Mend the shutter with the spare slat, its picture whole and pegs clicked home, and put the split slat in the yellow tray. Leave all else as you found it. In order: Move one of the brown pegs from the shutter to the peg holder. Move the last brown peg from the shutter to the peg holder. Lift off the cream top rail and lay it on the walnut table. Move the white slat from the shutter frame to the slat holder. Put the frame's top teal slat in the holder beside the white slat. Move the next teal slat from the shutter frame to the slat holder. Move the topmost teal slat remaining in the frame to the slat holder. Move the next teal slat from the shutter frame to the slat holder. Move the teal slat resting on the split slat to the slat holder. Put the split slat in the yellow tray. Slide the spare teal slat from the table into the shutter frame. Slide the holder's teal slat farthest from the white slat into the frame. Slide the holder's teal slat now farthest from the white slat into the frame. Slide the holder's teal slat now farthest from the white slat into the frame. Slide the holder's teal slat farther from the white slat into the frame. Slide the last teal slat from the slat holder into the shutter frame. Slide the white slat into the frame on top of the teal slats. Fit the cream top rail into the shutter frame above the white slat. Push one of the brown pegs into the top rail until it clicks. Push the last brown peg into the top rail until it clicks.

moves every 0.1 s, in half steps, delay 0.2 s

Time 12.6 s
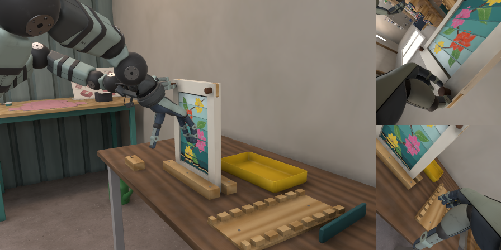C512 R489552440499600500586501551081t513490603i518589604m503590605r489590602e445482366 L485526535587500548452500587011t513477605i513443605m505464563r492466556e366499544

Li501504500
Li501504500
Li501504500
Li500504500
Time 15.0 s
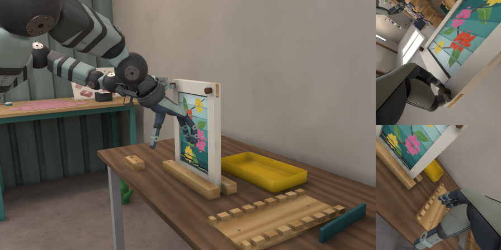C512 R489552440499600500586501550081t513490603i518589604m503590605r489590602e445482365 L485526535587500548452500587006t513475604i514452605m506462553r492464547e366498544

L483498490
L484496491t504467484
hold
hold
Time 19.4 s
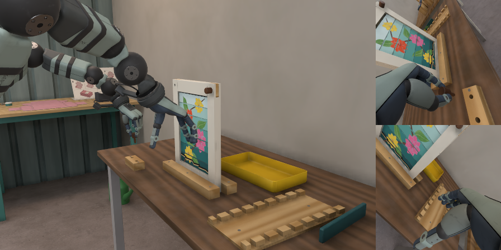C512 R489552440499600500586501551081t513490603i518589604m503590605r489590602e445482366 L449573546506600506415502553007t514476604i514451605m506462552r492464547e360498545

L497546500
L498526499
hold
hold
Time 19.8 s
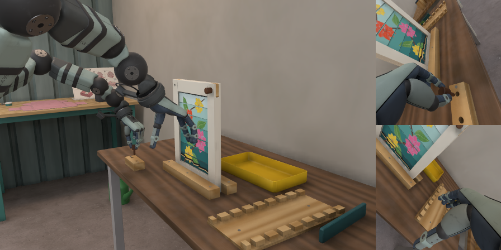C512 R489552440499600500586501551081t513490603i518589604m503590605r489590602e445482366 L448584547500600500414500551007t514476604i514451605m506462552r492464547e366504546

hold
L498498499
L498500499
L505510496e508518503
L512522494e517522500
L508520496e518518499
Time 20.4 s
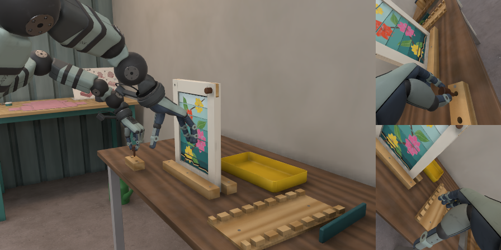C512 R489552440499600500586501550081t513490603i518589604m503590605r489590602e445482365 L448585547500600500414500551007t514476604i514451605m506462552r492464547e366505547

L502510497
L498506499
L497508498
L498512499
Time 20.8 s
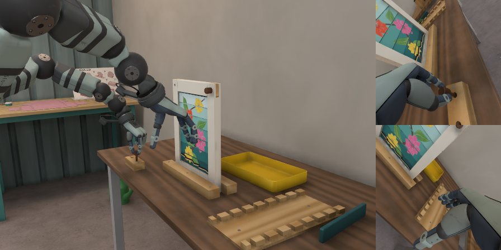C512 R489552440499600500586501550081t513490603i518589604m503590605r489590602e445482365 L450589547500600500414500551007t514476604i514451605m506462552r492464547e368508547

L498516499
L498520499
L498520499
L498512499
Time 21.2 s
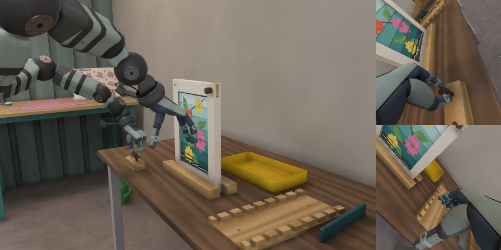C512 R489552440499600500586501551081t513490603i518589604m503590605r489590602e445482365 L450592547500600500414500551007t514476604i514451605m506462552r492464547e369510547

hold
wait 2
Lt501493499i501507498
L498500499t499500500i500501500
Lt500501500i500499500
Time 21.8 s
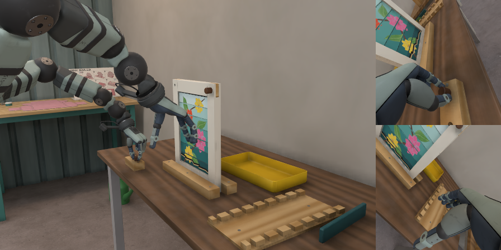C512 R489552440499600500586501551081t513490603i518589604m503590605r489590602e445482365 L450594547500600500414500551007t514476604i514451605m506462552r492464547e369511547

L498498499
L498494499t501500500i500499500
L498494499t501501500i500499500
L498494499t500505500i499495500
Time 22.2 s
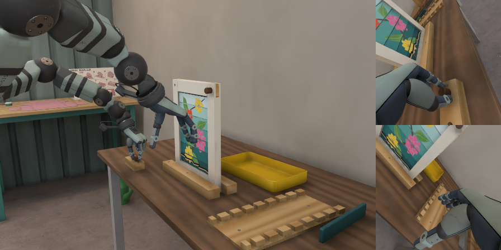C512 R489552440499600500586501550081t513490603i518589604m503590605r489590602e445482365 L450595547500600500414500551009t513478605i514449606m506462552r492464547e369511547

L498490499t499507500i499491500m500501504r500501504
L498472499t499505500m500501507r500502505
L498450499t499501500m500501507r500502506
L503432490506502492500m500500505r500501505
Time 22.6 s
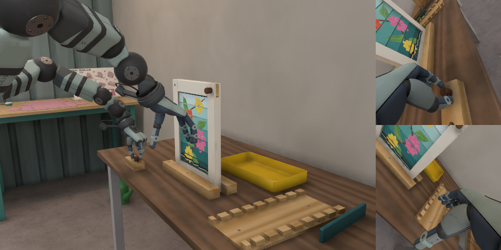C512 R489552440499600500586501550081t513490603i518589604m503590605r489590602e445482365 L450593547500600500414500551015t513482605i513445606m506463553r492464548e369511547

L507426478514506485500m500500504
L511432468521508478500t500499500
L515444464525510476500r500500501
L516450462526510475500
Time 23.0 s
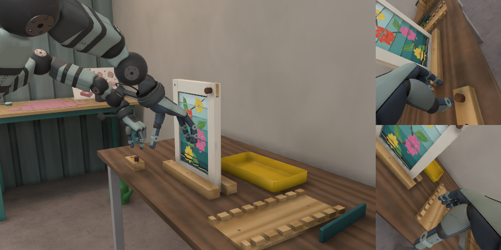C512 R489552440499600500586501551081t513490603i518589604m503590605r489590602e445482365 L451581545506600505415502552019t513483605i513440606m506464561r492466554e365503546

L516452462525510474500e481480496
L515454464525510474500
L515454464525510474500
L517454460525508474500
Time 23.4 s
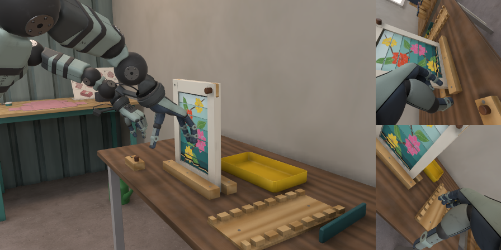C512 R489552440499600500586501550081t513490603i518589604m503590605r489590602e445482366 L455569537525594522420507559018t513482605i513440606m506464562r492466555e360496544

L520452457525508474500
L525454454526510475500
L527456450526510475500
L534456445525510474500
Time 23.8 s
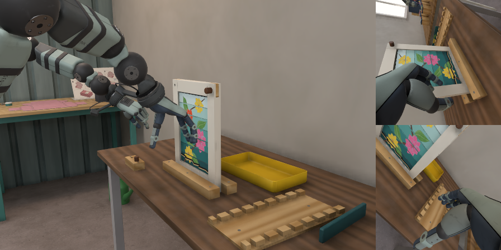C512 R489552440499600500586501551081t513490603i518589604m503590605r489590602e445483366 L460559530544582537425511566018t513482605i513440606m506464562r492466555e358491542

L538458443525510474500
L544458438528510473500e545490474
L549460434528510473500
L554460431525510474500
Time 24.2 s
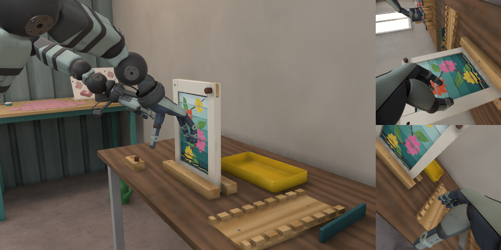C512 R489552440499600500586501550081t513490603i518589604m503590605r489590602e445483366 L467549519561564547433511573018t513482605i513440606m506464562r492466555e363487537

L557462428525510474500
L558462426525510474500
L558460426526510475500e562504451
L558460429528510473500
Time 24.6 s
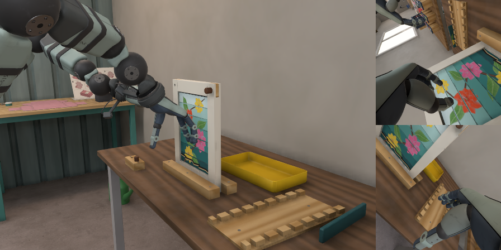C512 R489552440499600500586501550081t513490603i518589604m503590605r489590602e445482366 L480541504575541552440509580018t513482605i513440606m506464562r492466555e375485529

L557462430525510474500
L561466438524508475500
L564468448522508477500
L556478475514506485500
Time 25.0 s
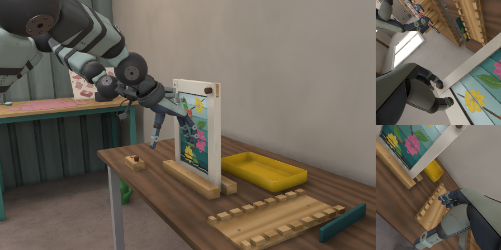C512 R489552440499600500586501550081t513490603i518589604m503590605r489590602e445482366 L493532489584516552447504585018t513482605i513440606m506464562r492466555e387485518

L543488502506504492500
L522494511
L505498506500500500500
L497498500
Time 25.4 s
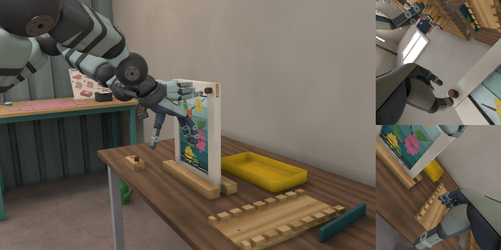C512 R489553439499600500586501550081t513490603i518589604m503590605r489590602e445482366 L506527482587500549451500587018t513482605i513440606m506464562r492466555e395489509

hold
L498498499
L513498502e510516500
L526498505
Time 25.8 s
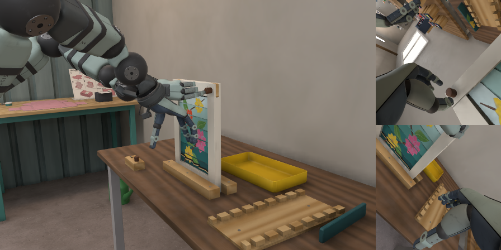C512 R489552439499600500586501551081t513490603i518589604m503590605r489590602e445482366 L507527483587500549451500587018t513482605i513440606m506464562r492466555e396489509

L530498510
L523498512
L511498508
hold
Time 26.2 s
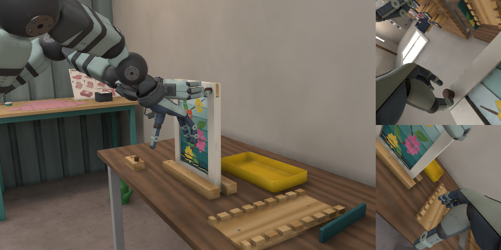C512 R489552440499600500586501550081t513490603i518589604m503590605r489590602e445483366 L512527484587500549451500587018t513482605i513440606m506464562r492466555e398492508

hold
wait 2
L498498503
hold
hold
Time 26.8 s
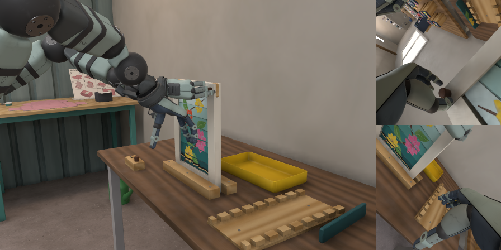C512 R489552439499600500586501551081t513490603i518589604m503590605r489590602e445482366 L514527485587500549451500587018t513482605i513440606m506464562r492466555e399493507

hold
Lt500496500i500505500
Lt500494500i500506500
Lt500494500i500506500
Lt500495500i500507500
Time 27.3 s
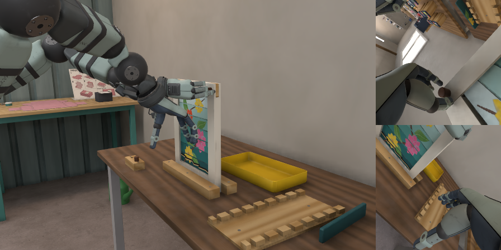C512 R489552439499600500586501551081t513490603i518589604m503590605r489590602e445482366 L514527485587500549451500587015t513481605i513442606m506464562r492466555e399493507

Lt500500499i500507500
Lt500501500i501507500
Li501507500
Lt501486496i502513495m500500499r500500499
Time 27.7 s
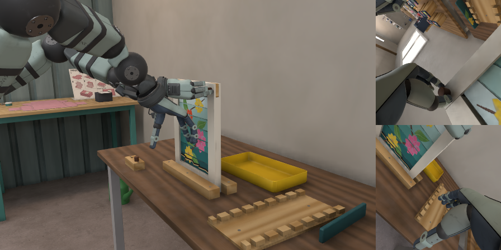C512 R489552440499600500586501551081t513490603i518589604m503590605r489590602e445483366 L514527485587500549451500587009t513478605i513449606m506464562r492466555e399493507

Lt502476492i503520490m500500497r500500497
Lt502479494i503515493
Lt501479494i502517493m500500497
Lt502480494i501518492m500500497r500500498
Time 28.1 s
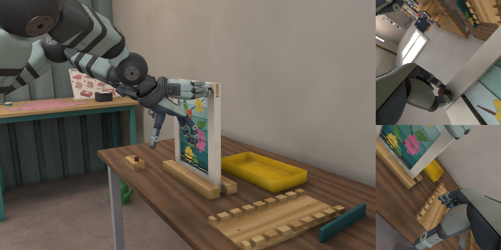C512 R489552439499600500586501550081t513490603i518589604m503590605r489590602e445483365 L514526485587500549451500587006t513476604i515452606m506464560r492466554e399493507

Lt502480493i501520491r500500498
Lt504479493i504521491m500500497r500500498
Li504521490r500500498
Lt504478492i504522490m500500497r500500498
Lt504477491i504523489r500499498
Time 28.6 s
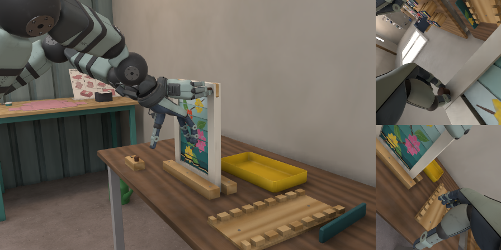C512 R489552440499600500586501551081t513490603i518589604m503590605r489590602e445483365 L514527485587500549451500587005t512475605i514451606m506463556r492466551e399493507

L493496500t504476491r500499498
L490496497t504475490m500499498
L486496495t504473489i505526487r500499499
L483496492t505470487i506528485
L482496491t505467484i507532481r500499499
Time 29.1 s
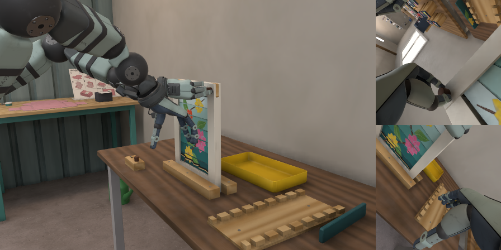C512 R489553440499600500586501550081t513490603i518589604m503590605r489590602e445482365 L514527485587500549451500587005t513475605i513452606m506463554r492465548e399493507

L482496491t505465482i507534478
L484498491i508534478
hold
L494498498
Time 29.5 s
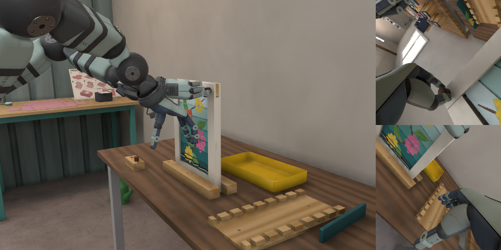C512 R489553440499600500586501550081t513490603i518589604m503590605r489590602e445482365 L512526484587500549451500587005t513474604i513451606m506462553r492464547e398492508

hold
Lt504468484i507532481
Lt504473488i506528485
Lt503476490i505525488
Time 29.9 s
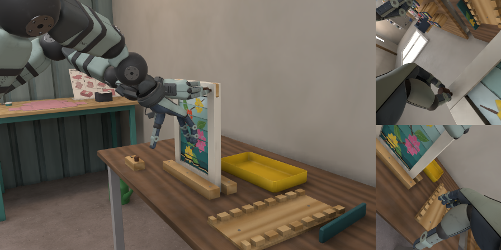C512 R489552440499600500586501551081t513490603i518589604m503590605r489590602e445482365 L511526484587500549451500587005t513474604i513451606m506462553r492464547e398492508

L496498499t503478492i504522490
L493498500t503480493i504520491
Lt502481494i503519492
L494498498t502482494
L492498497t502483494i503518492
L492498497t503484495i499518492
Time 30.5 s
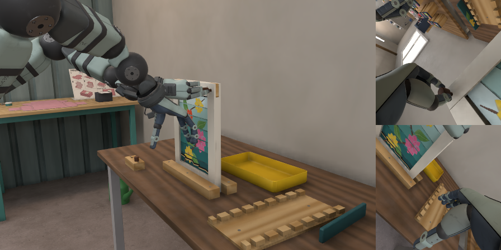C512 R489552440499600500586501550081t513490603i518589604m503590605r489590602e445482365 L511526483587500549451500587006t513475605i514451606m506462553r492464547e398491508

L491498498
L491498498t504484495i502516493
L486498495
L476498489
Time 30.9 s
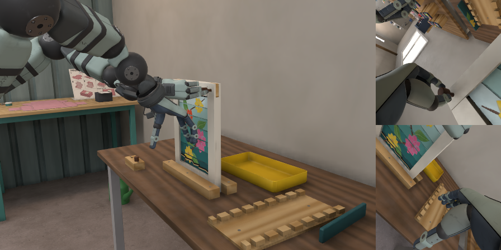C512 R489552439499600500586501551081t513490603i518589604m503590605r489590602e445482365 L510526483587500549451500587006t513475605i514451606m506462552r492464547e398491508

L461500486i503515494e488488509
L450502487499498502500t501484495e482486517
L440514513490496510500
L432526544481494518500
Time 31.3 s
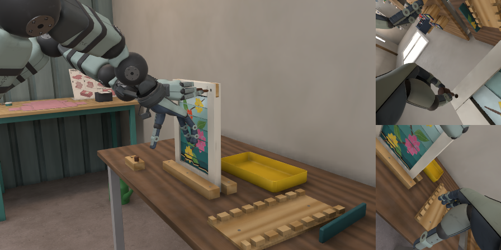C512 R489552439499600500586501550081t513490603i518589604m503590605r489590602e445482366 L505527480587500549451500587006t515475605i513451606m506462552r492464547e396489508

L431532566475492524500
L435536574474490525500
L438536576475490526500e446502562
L438538576475490526500e442506561
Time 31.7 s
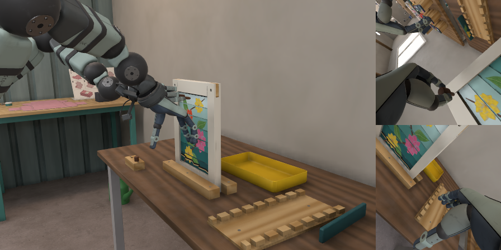C512 R489552440499600500586501551081t513490603i518589604m503590605r489590602e445482366 L492532488584516552447504585006t514475605i514451606m506462552r492464547e387485518

L435538576472490527500e441508556
L436538575472490527500e440510550
L439536574475490526500e441514546
L443536572475490526500
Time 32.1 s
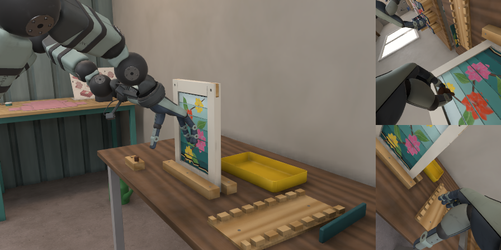C512 R489552440499600500586501551081t513490603i518589604m503590605r489590602e445482365 L479541504575542552440509579006t514475605i514451606m506462552r492464547e374486530

L447534570475490526500
L451536568475490526500
L455534566474490525500
L458534563472490527500
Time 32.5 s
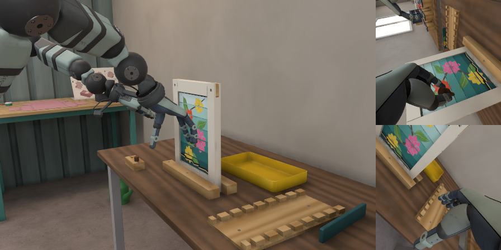C512 R489552440499600500586501551081t513490603i518589604m503590605r489590602e445483365 L466550520561565547432511573006t514475605i514451606m506462552r492464547e362488539

L463532560475490526500
L465532556475490526500
L468530553474490525500
L469530554474490525500
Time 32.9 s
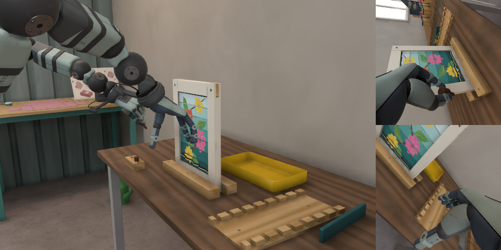C512 R489552440499600500586501551081t513490603i518589604m503590605r489590602e445483366 L457558533543583536425510566006t514475605i514451606m506462552r492464547e355492543

L472530554475492526500
L472532554475492526500
L470532553475490526500
L472534551476490525500
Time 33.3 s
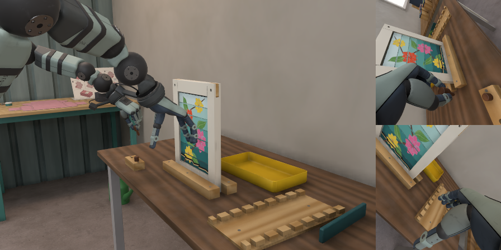C512 R489552440499600500586501551081t513490603i518589604m503590605r489590602e445483366 L450565545524595521419507559006t514475605i514451606m506462552r492464547e354495546

L474546545479492522500
L478558536481494518500
L487558520490496510500
L495548506498498503500
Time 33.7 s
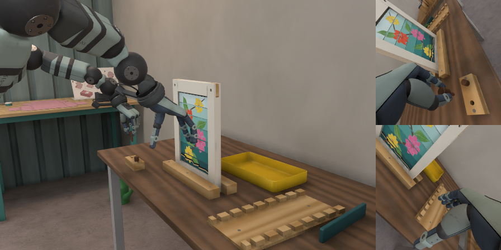C512 R489552440499600500586501551081t513490603i518589604m503590605r489590602e445482366 L444574555505600504415502552006t514475605i514451606m506462552r492464547e359501547

L498526499
hold
hold
hold
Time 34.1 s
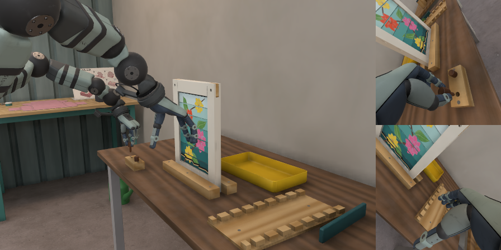C512 R489552440499600500586501551081t513490603i518589604m503590605r489590602e445482365 L442584558500600500414500551006t514475605i514451606m506462552r492464547e362506549

hold
hold
L500498497
L501498496
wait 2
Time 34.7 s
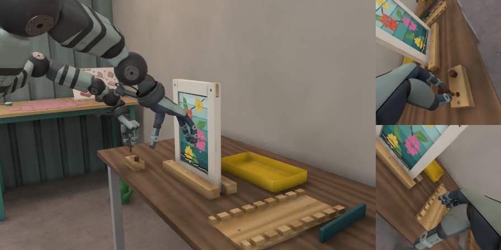C512 R489552440499600500586501550081t513490603i518589604m503590605r489590602e445482365 L443584558500600500414500551006t514475605i514451606m506462552r492464547e362506549

hold
L500512497
L502524497
L501522498
L500512497
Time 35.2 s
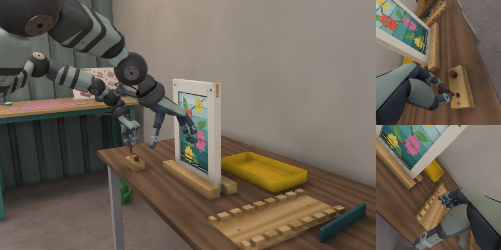C512 R489552440499600500586501551081t513490603i518589604m503590605r489590602e445482365 L443585558500600500414500551006t514475605i514451606m506462552r492464547e362507549

L498506499e502514504
L498508499
L497512500
L498516499
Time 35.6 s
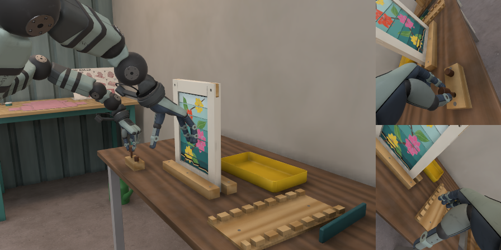C512 R489552440499600500586501551081t513490603i518589604m503590605r489590602e445482366 L443589557500600500414500551006t514475605i514451606m506462552r492464547e363509549

L498520499
L498520499
L498512499
hold
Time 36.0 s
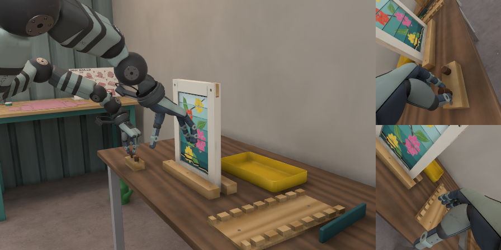C512 R489552440499600500586501551081t513490603i518589604m503590605r489590602e445482365 L443592558500600500414500551006t514475605i514451606m506462552r492464547e364512550

hold
hold
Lt500492498i500508497
L498500499t501500500i500501500
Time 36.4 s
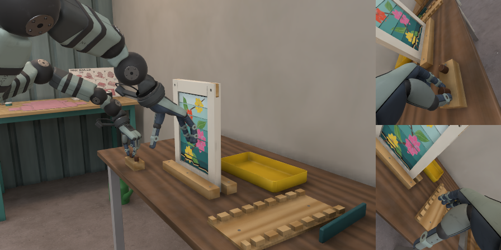C512 R489552440499600500586501550081t513490603i518589604m503590605r489590602e445482365 L443594558500600500414500551006t514475605i514451606m506462552r492464547e364513550

Lt500501500i500499500
L498496499
Lt500501500i501499500
L498494499i500499500
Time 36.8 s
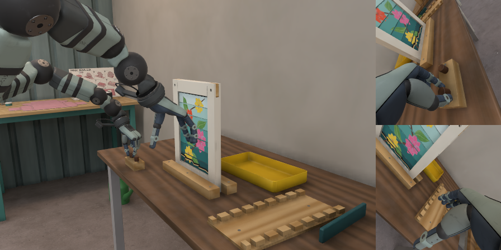C512 R489552440499600500586501551081t513490603i518589604m503590605r489590602e445482365 L443594558500600500414500551008t514477605i514450606m506462552r492464547e364513550

L498494499t500505500i500495500
L498490499t499507499i499490499m500501504r500501504
L497472498t499506500m500502506r500502505
L495452496500498500500t499502500i499495500m500502506r500502506
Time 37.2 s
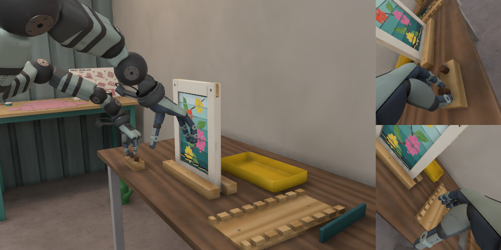C512 R489552440499600500586501550081t513490603i518589604m503590605r489590602e445482365 L443593558500600500414500551011t514478605i514448606m506462552r492464547e364512550

L483432492500492500500t499499500m499500505r500501505
L467420488500482500500i499500500m499499504
L449422482500472500500r500500502
L438432476500466500500
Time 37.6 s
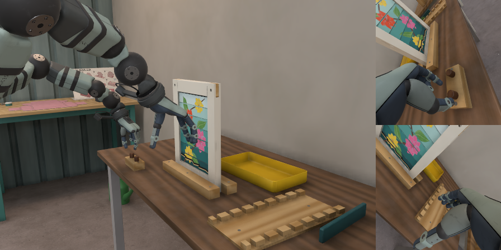C512 R489552440499600500586501551081t513490603i518589604m503590605r489590602e445482365 L442585557500600500413500549019t513483605i513439606m506465559r492466553e360507549

L434438475500464500500m500500501r500500501
L434440475502464501500e414488495
L438440476500466503500
L442444477499468502500
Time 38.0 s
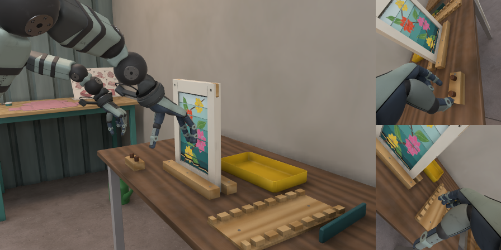C512 R489552440499600500586501551081t513490603i518589604m503590605r489590602e445482365 L430569553501600500404501527018t513482604i513439605m505464562r492467555e341498549

L453456482500474500500
L465468486500482500500e465510496
L482484491e487508500
L494494498e500502500
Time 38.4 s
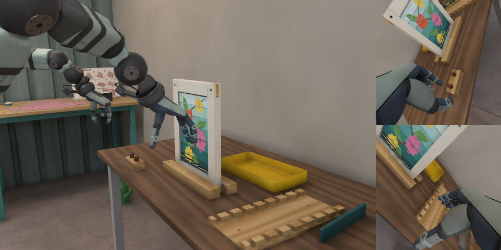C512 R489552440499600500586501551081t513490603i518589604m503590605r489590602e445482366 L418558549501600500400501504018t513482604i513439605m505464562r492466555e325498547

Le504498501
hold
hold
hold
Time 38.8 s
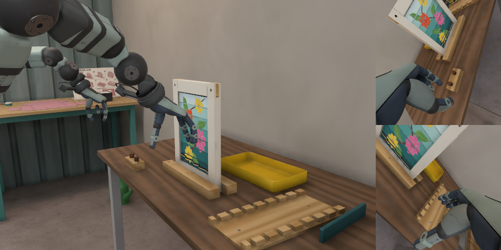C512 R489552440499600500586501550081t513490603i518589604m503590605r489590602e445482366 L416556548500600500400500500018t513482604i513439605m505464562r492466555e323500547

Rr500499500
Ri501500500m501500500r500483501
Ri502500500r501456489
Rm502500500r502447464
Rr502463455
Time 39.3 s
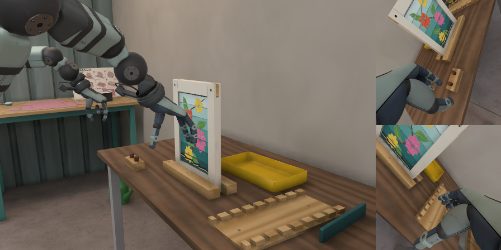C512 R489552440499600500586501551081t513490603i518589604m503590605r489586603e445482366 L415556548500600500400500500018t513482604i513439605m505464562r492466555e323500547

Rr501486465
hold
Rr500500495
hold
